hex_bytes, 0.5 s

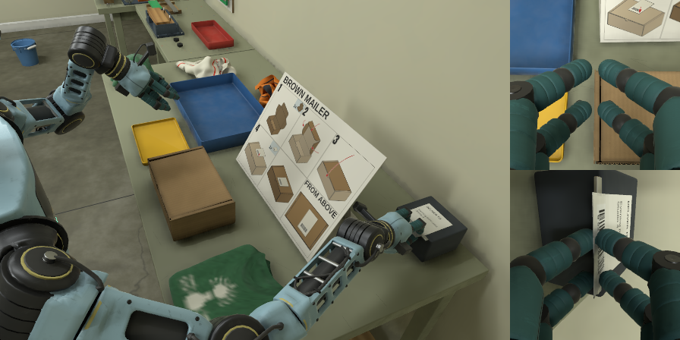R 364 646 575, 71 46 53, 43 -88 19, 0, tips 18 -6 132, 19 9 132, -19 11 132, -19 -8 131. L -207 486 854, 64 71 29, 41 0 -91, 4, tips 19 10 131, 19 -10 131, -19 -10 131, -19 10 131. Base. Camera 1579, 2 64 77, 100 -2 0

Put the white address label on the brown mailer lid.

6849BA5FB80D80180AFF48018C178C8006F17528006CE7618009017558008067FD800800800F64800800800800800800800800800800800800800800800
